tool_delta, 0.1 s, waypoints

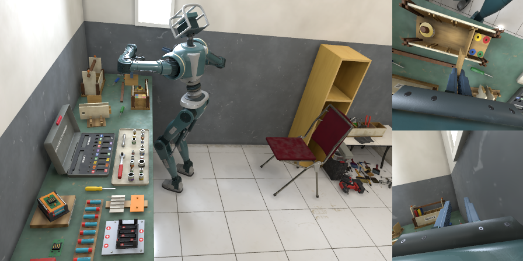R -185 855 2493, -97 -20 10, 10 0 99, 31. L -375 924 2018, -1 100 0, 21 0 -98, 5. Base. Camera 1143, 6 56 83, 99 -11 0

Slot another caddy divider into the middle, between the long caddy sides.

R500500500501499501500 L559464511500500500495 B500500500
